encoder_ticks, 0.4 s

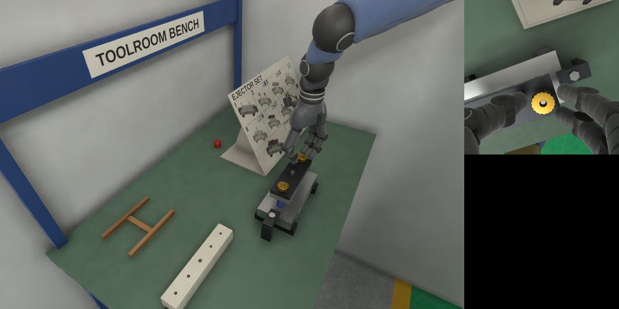R joints 137 45 -141 118 -64 22 -102, 672 -342 146, -1 0 -100, -26 -97 0, 34, tips 0 -29 176, 15 28 178, -15 28 178. Torso joints 632. Base. Camera 419 265 655, 50 -59 -63, -77 -64 -1
3610,2556,448,3385,1321,2298,892,34,0,-29,176,15,28,178,-15,28,178,632,0,0,2048

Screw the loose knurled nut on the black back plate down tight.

3632,2541,412,3390,1354,2306,379,34,0,-29,176,15,28,178,-15,28,178,632,0,0,2048
